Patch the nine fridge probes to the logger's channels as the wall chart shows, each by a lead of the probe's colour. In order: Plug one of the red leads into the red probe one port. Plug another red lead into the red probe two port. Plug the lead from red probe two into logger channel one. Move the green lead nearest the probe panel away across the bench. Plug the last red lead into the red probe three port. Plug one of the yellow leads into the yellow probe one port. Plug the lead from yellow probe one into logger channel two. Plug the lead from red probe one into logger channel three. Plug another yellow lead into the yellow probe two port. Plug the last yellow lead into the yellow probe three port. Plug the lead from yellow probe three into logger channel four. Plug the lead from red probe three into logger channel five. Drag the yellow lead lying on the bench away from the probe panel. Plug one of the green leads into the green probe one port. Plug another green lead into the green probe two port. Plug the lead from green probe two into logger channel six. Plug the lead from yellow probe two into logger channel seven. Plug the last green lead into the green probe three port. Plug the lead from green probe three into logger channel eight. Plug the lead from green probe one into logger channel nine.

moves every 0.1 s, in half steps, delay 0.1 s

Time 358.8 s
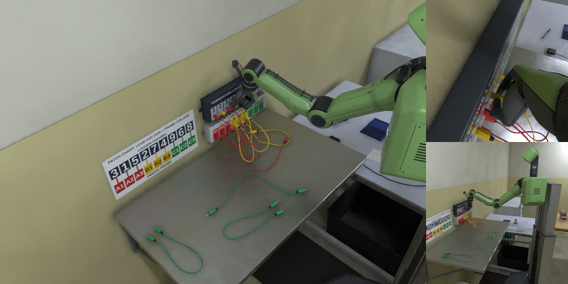C540 R506711554436576493557554562001t519536605i518558608m506545563r490544556e581689507

R501498496t500506498i501493497
Rt499499500i500501500
Rt500498500i500502500
R500502497500500500500t500496501i500503500
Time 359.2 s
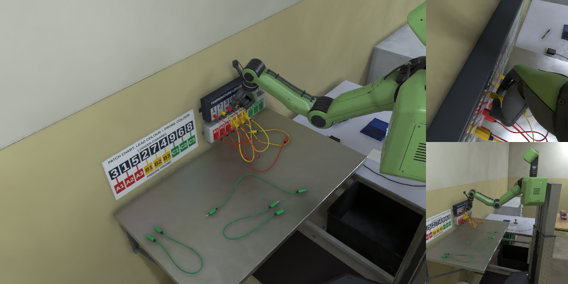C540 R506711554436576493557554562003t518534606i518560609m506545563r490544556e581689507

Rt500496501i500503500
Rt499497500i499503499
Rt500500499
Rt500500499m500499505r500498504
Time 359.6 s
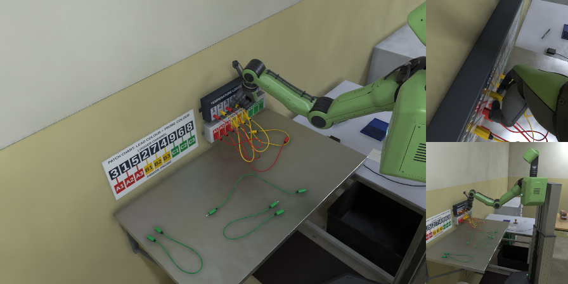C540 R506711554436576493557554562008t518531606i518564608m506545563r490544556e582689506

Rt500499500m500499506r500499505
Rm500500506r500499505
Rm500500506r500499505
Rm500499505r500499504
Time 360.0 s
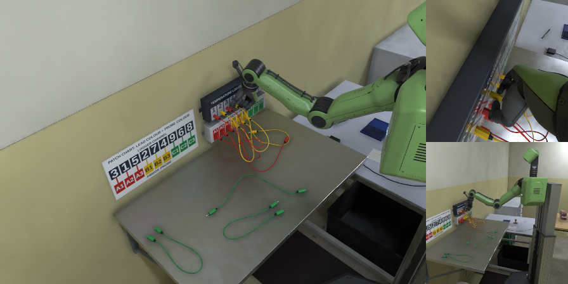C540 R506711554436576493557554562009t518530606i518564608m506544570r490542562e582689507

Rr500499504
Rm500500502
R501496499
R513486498501500499500
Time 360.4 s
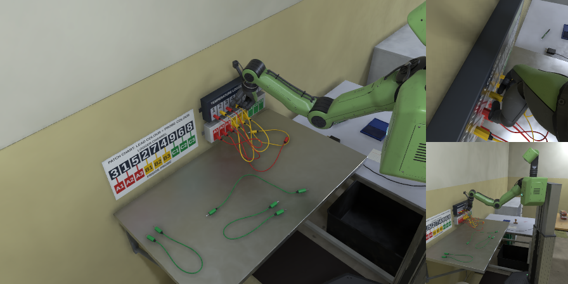C540 R506711554436576493557554562009t518530606i518564608m506544574r490541566e582689507

R524476495
R535474490506502500500
R541476481507500501500
R543478467511486500500
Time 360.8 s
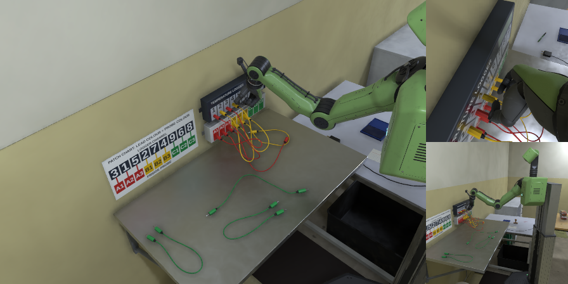C540 R513706552435576496557552563009t518530606i518564608m506544574r490541566e586693507

R541478456514472497500
R532484453515460493500
R522488457517452488500
R515492459518448487500
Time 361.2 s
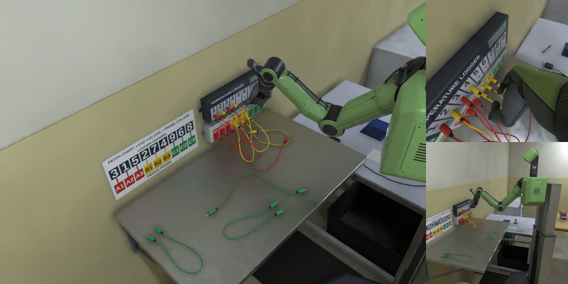C540 R521702543441580488540542582009t518530606i518564608m506544574r490541566e593699505

R514492460518448487500
R514492463517448486500
R515494464518448484500
R517496466520448486500
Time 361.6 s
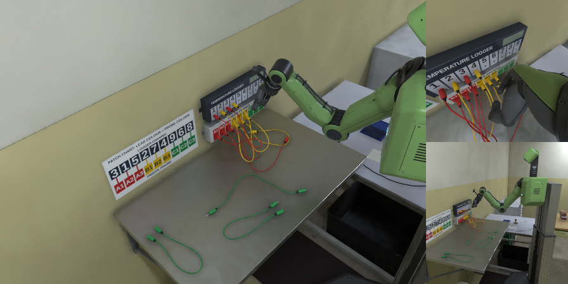C540 R524701535456588480509527596009t518530606i518564608m506544574r490541566e596702502

R518496467520450486500
R518494470521450484500
R518494470521450484500
R519494471522450486500
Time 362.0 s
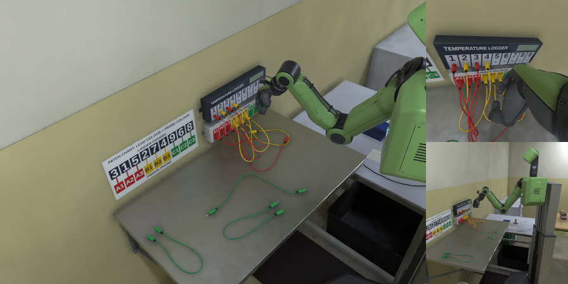C540 R529700529474595481476512596009t518530606i518564608m506544574r490541566e598704500

R521496473524452484500
R522496477524452484500
R524496479525452483500
R525500480525452483500
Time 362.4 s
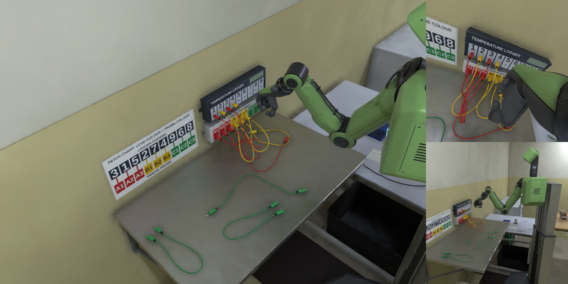C540 R535699524490599492444501583009t518530606i518564608m506544574r490541566e601707498

R528502483527454481500
R532504487528454480500
R537506488527456478500
R540510491527458476500
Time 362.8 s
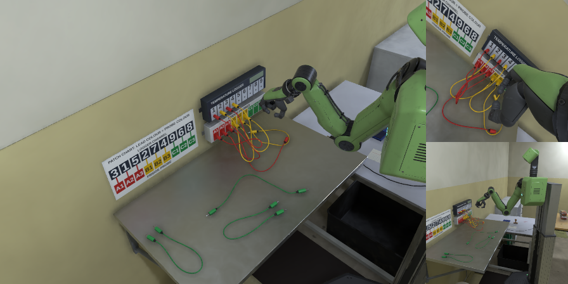C540 R542700522504599511420496560009t518530606i518564608m506544574r490541566e606709496

R544514495528458474500
R548518497527458473500
R554522499527460470500
R562528505527462467500
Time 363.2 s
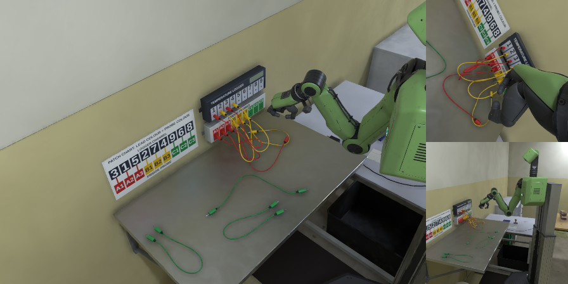C540 R553704522516593534406504533009t518530606i518564608m506544574r490541566e614712495

R571536508525464463500
R581544512522468460500
R592548515519474457500
R599550519516478455500
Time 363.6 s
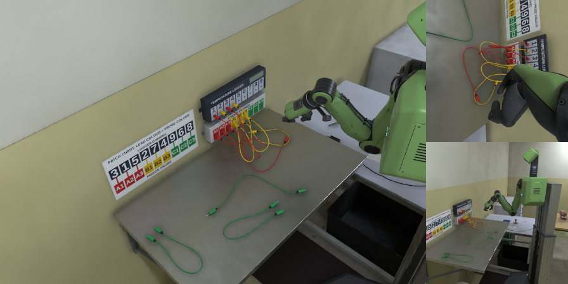C540 R570712525530579554405527513009t518530606i518564608m506544574r490541566e632713496

R605550519515482453500
R609548520512486453500
R609544520509490453500
R612536520509490453500
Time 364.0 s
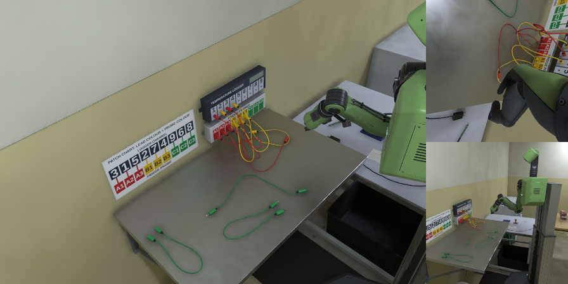C540 R593721530547561564418557506009t518530606i518564608m506544574r490541566e654707501

R612530520509490453500
R611522519508488455500
R602516516508488457500
R579508513505490466500
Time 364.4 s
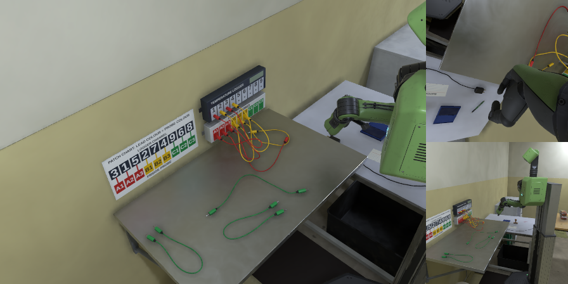C540 R617725534557539572440580504009t518530606i518564608m506544574r490541566e673694507

R555504509504494476500
R527500504503498486500
R508500500500500494500
hold
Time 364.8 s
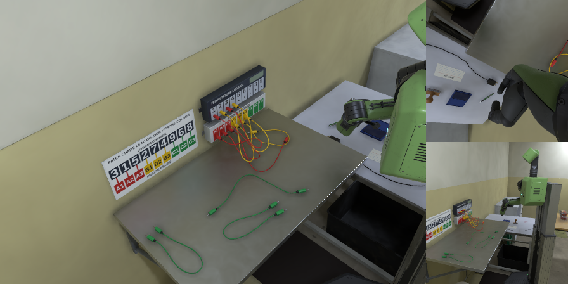C540 R624726536559531575450586503009t518530606i518564608m506544574r490541566e677689509

hold
hold
B500500504
B500500513
B500500523
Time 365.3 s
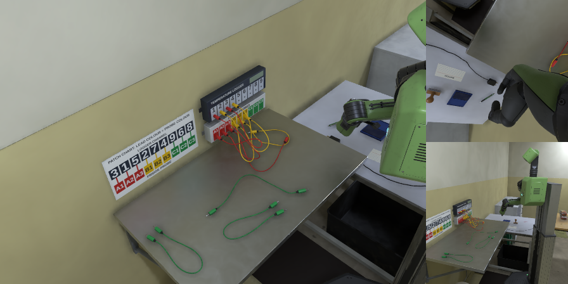C540 R624726536558531575450586503009t518530606i518564608m506544574r490541566e676689509

R497500500 B500500532
B500500540
R497500500 B500500549
B500500557
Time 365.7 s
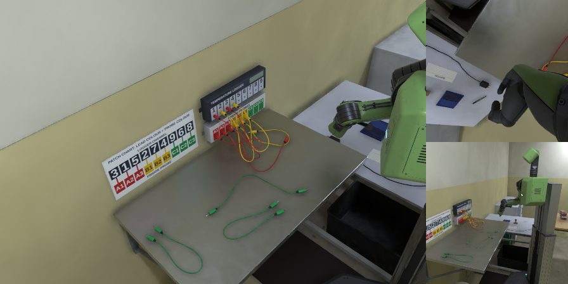C540 R612726534551531580450586498009t518530606i518564608m506544574r490541566e665689514

B500500563
B500500569
R499498498 B500500574
B500500578
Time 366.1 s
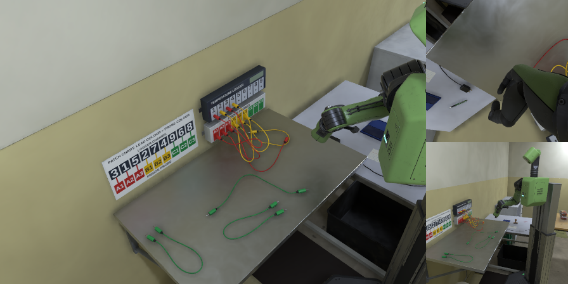C540 R590726529535531588451586488009t518530606i518564608m506544574r490541566e645690519

R499500498500498500500 B500500581
B500500584
B500500586
B500500585
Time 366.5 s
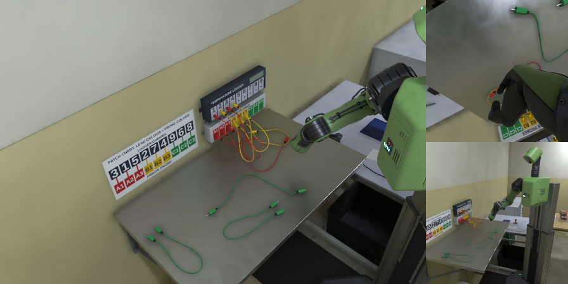C540 R564726516512532594455586477009t518530606i518564608m506544574r490541566e620689520

B500500583
B500500582
B500500579
B500500575
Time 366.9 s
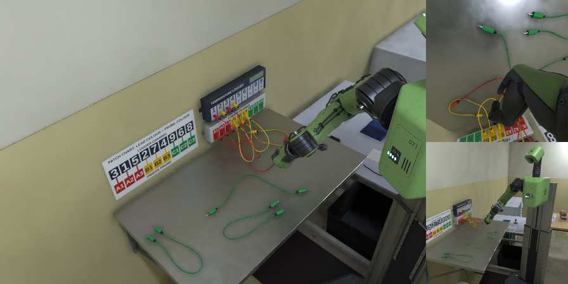C540 R542726497489532594462586467009t518530606i518564608m506544574r490541566e596689515

B500500570
B500500563
B500500556
B500500549
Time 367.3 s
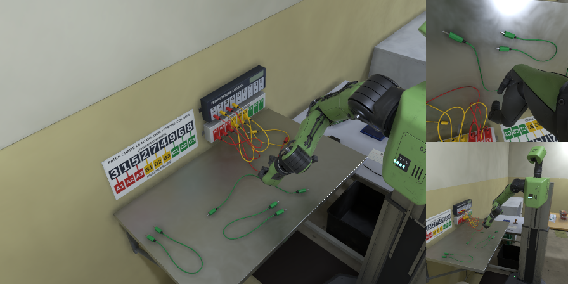C540 R528726478470532590470586460009t518530606i518564608m506544574r490541566e578689507

B500500541
B500500532
R501500502 B500500523
B500500514
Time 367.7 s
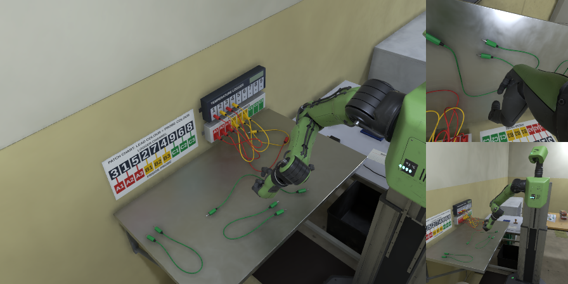C540 R521726467460532586474586457009t518530606i518564608m506544574r490541566e569689501

R501500503500502500500 B502500505
B510500500
B523500499
B538500500
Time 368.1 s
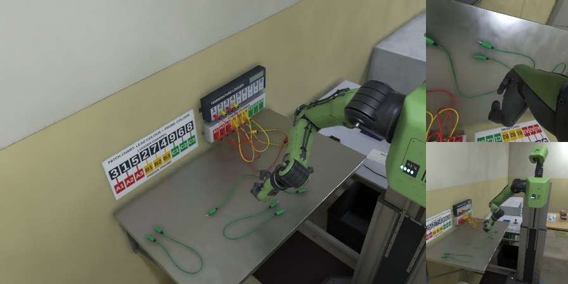C540 R519725464460531586474586456009t518530606i518564608m506544574r490541566e565689498

B550500500
B558500499
B562500499
B561500499
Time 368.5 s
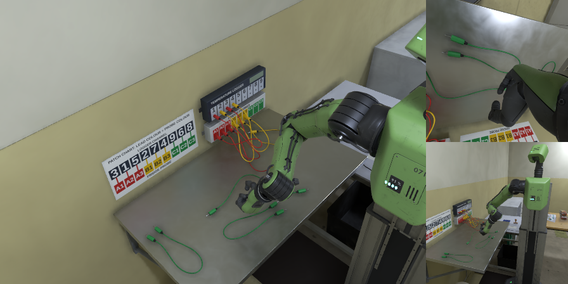C540 R502726450460531586475586457009t518530606i518564608m506544574r490541566e547689483

B555500500
B547500500
B535500500
B520500500
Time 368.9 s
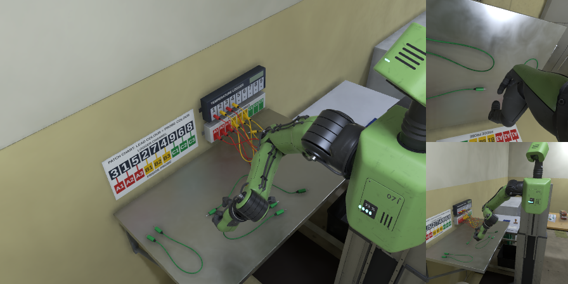C540 R485726436460531586475587457009t518530606i518564608m506544574r490541566e532689470

B507500498
B500500493
B499500484
B499500475
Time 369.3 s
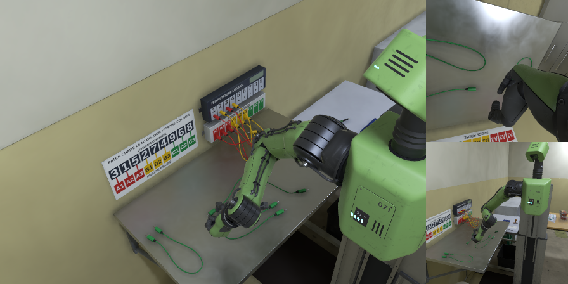C540 R484726435461531587474586457009t518530606i518564608m506544574r490541566e532689470

B500500466
B500500458
B500500450
R503498503 B500500442
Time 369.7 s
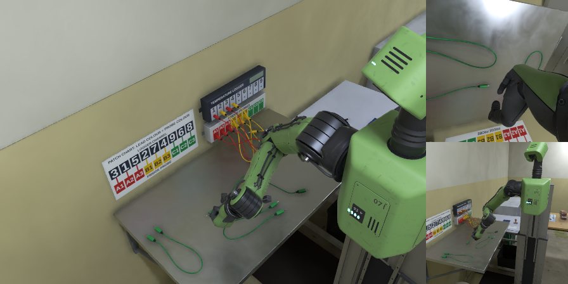C540 R489726446470531590470586460009t518530606i518564608m506544574r490541566e543689477

B500500436
B500500431
R500500500 B500500426
B500500421
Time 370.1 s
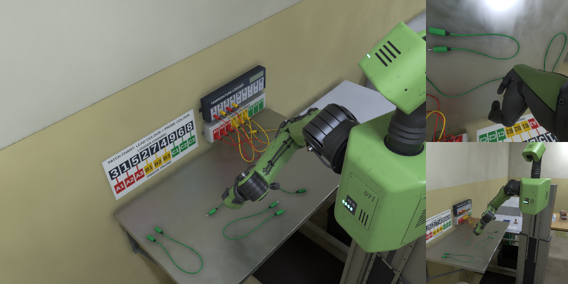C540 R503726465488531594462586467009t518530606i518564608m506544574r490541566e562689485

B500500418
B500500417
B500500415
B500500415
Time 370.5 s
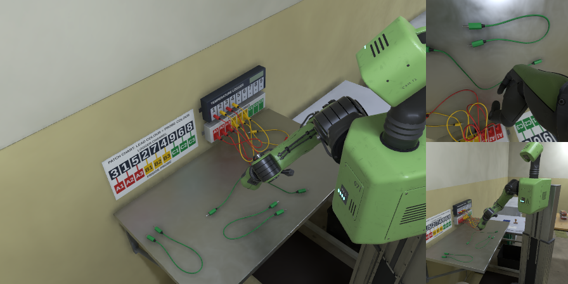C540 R525726484511531594456586476009t518530606i518564608m506544574r490541566e587689489

B500500415
B500500417
B500500419
B500500424
